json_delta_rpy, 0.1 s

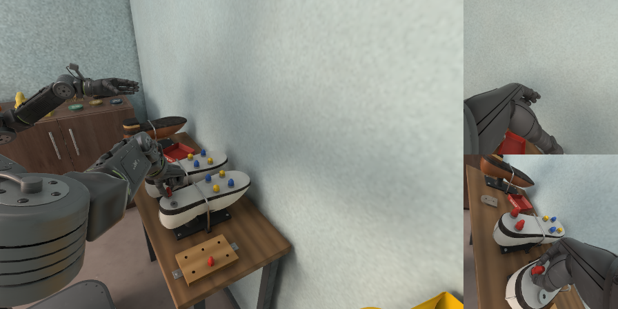R 438 -216 135, -2 -1 -100, 89 46 -3, 3, tips 11 28 104, 14 52 105, 6 36 54, -8 34 49, -18 34 44. L 497 202 301, 51 -85 -9, -86 -52 2, 81, tips 13 10 103, 18 -89 104, 3 -89 105, -11 -90 102, -24 -88 86. Base. Camera 238 -736 592, 53 66 -53, 79 -61 3

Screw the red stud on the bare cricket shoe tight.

{"right": {"rotation": {"roll": 0.0, "pitch": 0.0, "yaw": -3.2}, "grip": 0.00, "thumb": {"thumb_x": 0.2, "thumb_y": -3.2, "thumb_z": 0.9}, "index": {"index_x": -0.3, "index_y": 2.8, "index_z": 0.7}}}
